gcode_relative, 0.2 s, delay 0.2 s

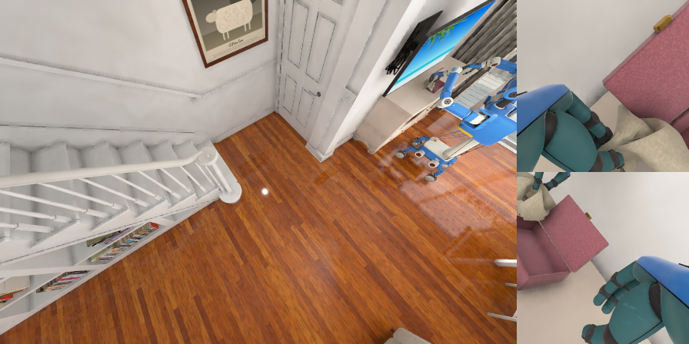R 541 -261 493, 24 10 -97, 88 39 26, 27, tips 15 26 124, 21 68 125, 4 67 125. L 677 102 479, 0 0 -100, -100 2 0, 2, tips 16 -26 124, 21 -43 123, 4 -42 123. Base. Camera 300 2715 1930, 38 -21 -90, -57 -82 -5

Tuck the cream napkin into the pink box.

T2 G91 G1 X-8.9 Y-41.4 Z1.9 A0.0 B0.0 C-0.2 S0.0
